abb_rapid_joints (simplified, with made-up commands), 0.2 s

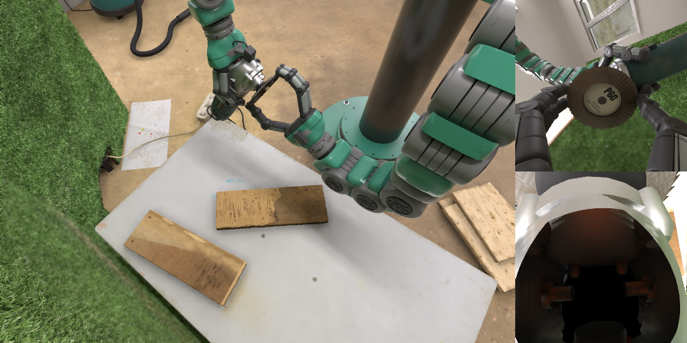R joints -12 18 10 25 6 10 -21, 585 -93 355, -6 26 -96, 98 19 -1, 41, tips 0 -35 144, 12 19 143, -12 27 147. L joints 11 36 0 19 91 40 152, 566 -27 403, 20 -84 50, 51 -34 -79, 95, tips 0 59 145, 12 -52 146, -12 -54 146. Camera 848 334 856, -28 -42 -86, -78 62 -6
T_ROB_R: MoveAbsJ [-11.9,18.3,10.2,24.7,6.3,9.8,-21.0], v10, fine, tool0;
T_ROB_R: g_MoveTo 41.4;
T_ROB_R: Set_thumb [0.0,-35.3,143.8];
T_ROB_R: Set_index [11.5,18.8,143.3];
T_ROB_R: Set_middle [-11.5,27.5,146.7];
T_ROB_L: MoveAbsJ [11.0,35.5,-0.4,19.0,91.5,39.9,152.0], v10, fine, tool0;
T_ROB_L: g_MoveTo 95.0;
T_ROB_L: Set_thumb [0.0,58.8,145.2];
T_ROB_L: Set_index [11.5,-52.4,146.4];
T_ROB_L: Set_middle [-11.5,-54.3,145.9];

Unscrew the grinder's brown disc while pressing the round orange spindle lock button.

T_ROB_R: MoveAbsJ [-11.6,18.1,7.8,25.0,7.0,9.2,-18.0], v50, fine, tool0;
T_ROB_R: g_MoveTo 26.7;
T_ROB_R: Set_thumb [0.0,-4.4,134.3];
T_ROB_R: Set_index [11.5,4.4,138.3];
T_ROB_R: Set_middle [-11.5,1.9,137.2];
T_ROB_L: MoveAbsJ [10.8,35.3,-0.5,19.3,91.8,39.7,151.7], v20, fine, tool0;
T_ROB_L: g_MoveTo 96.5;
T_ROB_L: Set_thumb [0.0,59.8,145.2];
T_ROB_L: Set_index [11.5,-53.2,146.3];
T_ROB_L: Set_middle [-11.5,-55.2,145.8];
